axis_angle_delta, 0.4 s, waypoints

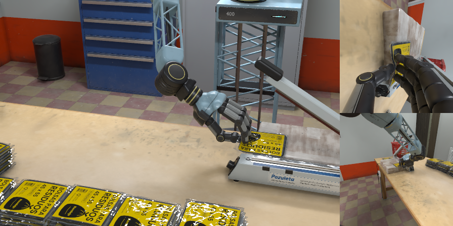R 881 115 92, -1 82 -58, 0 58 82, 1, tips 0 -16 177, 30 5 177, 0 8 179, -30 3 178. Camera 2110 263 771, -86 -27 -44, -29 96 -2

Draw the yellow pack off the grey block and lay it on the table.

position: 0.4 -8.6 -1.2; rotation: -1.00 0.04 -0.05 1.3; gripper: 0.0; thumb: 0.0 1.0 -0.4; index: 0.0 -0.2 0.0; middle: 0.0 -0.7 -0.3; ring: 0.0 -0.5 -0.2
